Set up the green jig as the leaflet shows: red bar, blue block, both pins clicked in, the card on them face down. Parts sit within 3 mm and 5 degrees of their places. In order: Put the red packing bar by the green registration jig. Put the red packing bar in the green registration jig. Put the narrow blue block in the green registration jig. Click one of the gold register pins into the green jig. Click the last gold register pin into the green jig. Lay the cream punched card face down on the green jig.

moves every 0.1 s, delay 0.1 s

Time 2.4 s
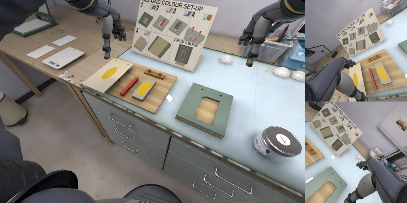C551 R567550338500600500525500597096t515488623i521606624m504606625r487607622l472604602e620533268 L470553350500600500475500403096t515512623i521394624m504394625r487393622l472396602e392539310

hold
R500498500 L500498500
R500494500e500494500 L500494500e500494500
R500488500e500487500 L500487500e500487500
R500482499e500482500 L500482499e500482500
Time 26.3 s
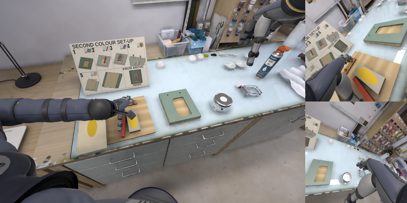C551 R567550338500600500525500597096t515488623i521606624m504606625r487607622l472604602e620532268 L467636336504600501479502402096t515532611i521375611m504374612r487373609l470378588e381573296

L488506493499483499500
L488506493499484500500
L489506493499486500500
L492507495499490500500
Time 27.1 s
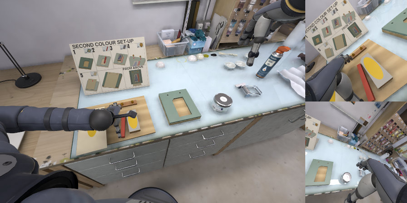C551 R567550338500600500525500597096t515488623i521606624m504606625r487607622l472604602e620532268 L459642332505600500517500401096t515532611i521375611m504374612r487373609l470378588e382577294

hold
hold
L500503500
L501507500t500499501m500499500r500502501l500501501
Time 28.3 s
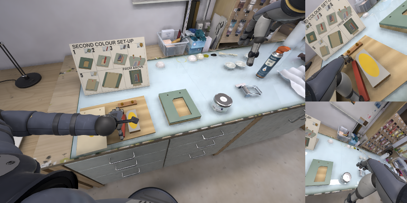C551 R567550338500600500525500597096t515488623i521606624m504606625r487607622l472604602e620532268 L460651332505600501516500401096t515524616i521380614m504376613r487375610l471379589e384582294

Lt500501500i500501501m500500501
Li500501501r500505504l501504504
Lt500499500m500501501
Lt500495502i500503501m500502501
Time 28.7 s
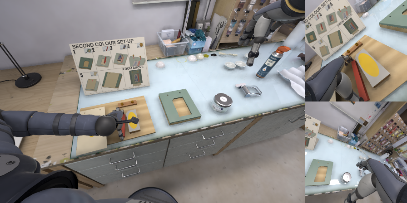C551 R567550338500600500525500597096t515488623i521606624m504606625r487607622l472604602e620532268 L460651332505600501516500401096t515524616i521379614m504376613r487381614l472384593e384582294

Lt500494503i500504502m500502501l500501501
L500498500t500492504i500505503m500504502r500502501l500502502
L500496500t501492504i500506504
L500493500t501491504i500507504m500503502
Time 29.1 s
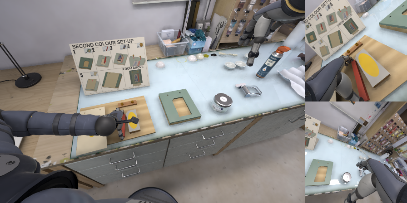C551 R567550338500600500525500597096t515488623i521606624m504606625r487607622l472604602e620532268 L460650332505600501516500401096t515521618i521380615m504380615r487383615l472386595e384582294

L500490500t501490504i499508504m500503502r500501501l500502501
L500486500t500489504i499509504m500503502r500502502l500502501
L500483500t500489503l500502501
L500484500t500492502i500504502m500503501r500502502l500501501
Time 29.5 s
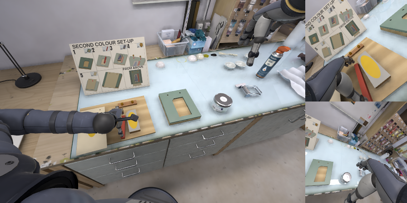C551 R567550338500600500525500597096t515488623i521606624m504606625r487607622l472604602e620532268 L460644332505600501516500401096t515510622i520389619m504384618r488385617l472388596e383579294

L500486500t500493502i500504502m500503502
L500491500t500512497i501497501m500501503
L500495500i501496500m500501503r500501500
Lt500507498i500497499m500499500
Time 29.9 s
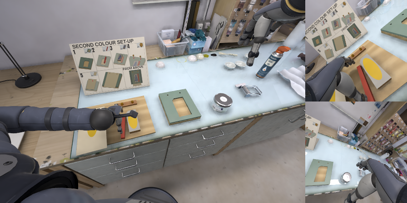C551 R567550338500600500525500597096t515488623i521606624m504606625r487607622l472604602e620532268 L460640332505600501516500401096t515515621i521388621m504385621r488386618l472389597e382578294

Lt500504499m500501501
Lt500502499
Li501500501
Lt500499501i502502502m501502501r500516503l500505503
Lt500495503i502506504m501504503r500547496l501527510
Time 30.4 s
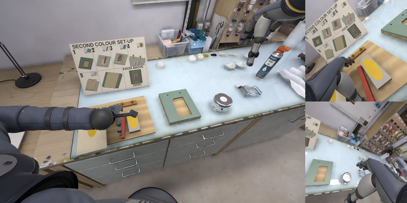C551 R567550338500600500525500597096t515488623i521606624m504606625r487607622l472604602e620532268 L460640332505600501516500401096t515519620i522387621m504387622r488390619l472390598e382578294

Lt500494503i502506503m502506503r502568468l506561497
Lt500495502i501505502m502506503r502553451l507564467
Lr502523459l504539455
Lr501504481l502510467
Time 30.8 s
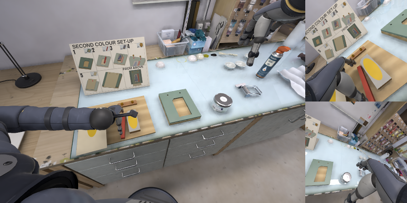C551 R567550338500600500525500597096t515488623i521606624m504606625r487607622l472604602e620532268 L460640332505600501516500401096t515513623i523394624m506393625r489459580l478459582e382578294

Ll501500490
Lr500499495l501500496
Lr500500498
Lr500500498
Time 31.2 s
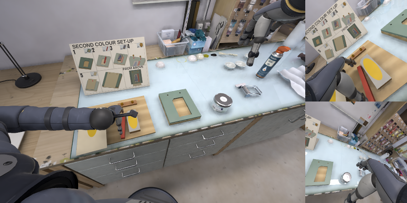C551 R567550338500600500525500597096t515488623i521606624m504606625r487607622l472604602e620532268 L460640332505600501516500401096t515512623i523395624m507394626r490460567l479461560e382578294

L500499499500501500500t500487502i500512502m500507500r500500499
L500499498500504500500t500483502i500516502m500512500
L500498497500508500500t500485501i500514501m500511500
L501497495500512500500t500490500i500509500m500511500
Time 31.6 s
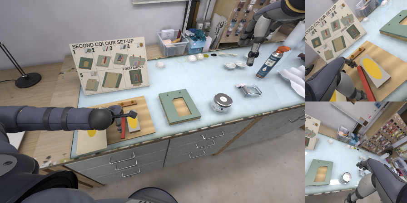C551 R567550338500600500525500597096t515488623i521606624m504606625r487607622l472604602e620532268 L460639331505600500509500400075t515497625i523410626m507405626r490460567l479461560e381576293

L501496494501515500500t500489500i500509500m500512500
L501496494501517500500t500487500i500509500m500512500
L501496493500518501500t500489500i500509500m500512500
L502496493500518501500t500491500i500511500m500512500
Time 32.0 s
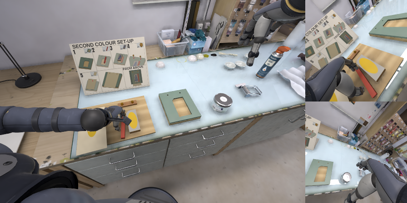C551 R567550338500600500525500597096t515488623i521606624m504606625r487607622l472604602e620532268 L461638328504600500484500401048t515483625i523421626m507419626r490460567l479461560e377571289

L502496494500518500500t500500499i500504500m500505500
L501496494500518500500t500496499i500504499m500503499r500500499l500500499
L501496493501518500500t500499500i500504500m500503500l500499500
L501496493501518500500t500497500i500504500m500505500
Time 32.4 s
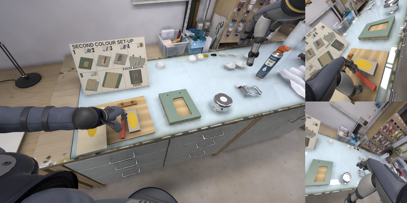C551 R567550338500600500525500597096t515488623i521606624m504606625r487607622l472604602e620532268 L461636325503600500457501410037t515479624i523428626m507426625r490460566l479461559e373566285

L501497493500518500500t500499500i500501500m500502500
L501498493500518500500t500492499i500505499m500504499r500500499l500500499
L501499493500518500500t500499500i500501500m500501500r500499500l500501500
L501500493500518500500t500496499i500503499m500503499
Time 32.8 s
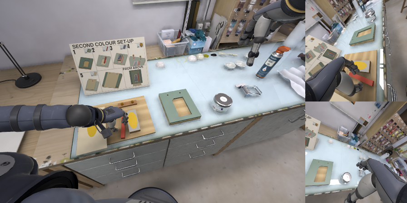C551 R567550338500600500525500597096t515488623i521606624m504606625r487607622l472604602e620532268 L462635322502600499434501425028t515474624i523432625m507431625r490460565l479461559e371562281

L501500494500518500500t500501500i500498500m500500501r500500501
L501500494500518501500
L501501493501518501500t500502501
L501501493501518500500
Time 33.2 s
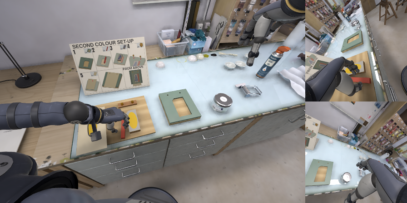C551 R567550338500600500525500597096t515488623i521606624m504606625r487607622l472604602e620532268 L462635319501600499416501446029t515475624i523431625m507431626r490460566l478461560e371560280

L502501493500518500500
L502501493500518501500
L501501494500518501500
L501501494500517500500
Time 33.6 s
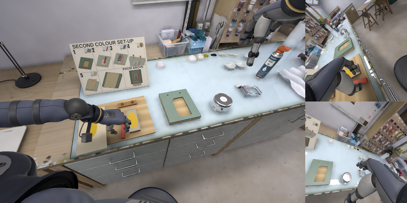C551 R567550338500600500525500597096t515488623i521606624m504606625r487607622l472604602e620532268 L463636316500600499404500471030t515476624i523430625m507431626r490460566l478461560e371561281

L501502495501515500500
L501504496501510500500
L501504497500506500500
L500504499
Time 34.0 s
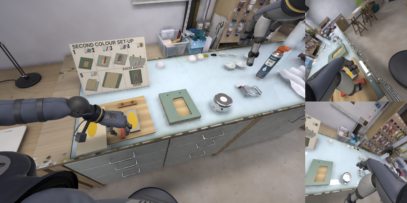C551 R567550338500600500525500597096t515488623i521606624m504606625r487607622l472604602e620532268 L463637315500600500401500488030t515476624i523430625m507431626r490460566l478461560e372562283

hold
L500501500
hold
hold
L500506500
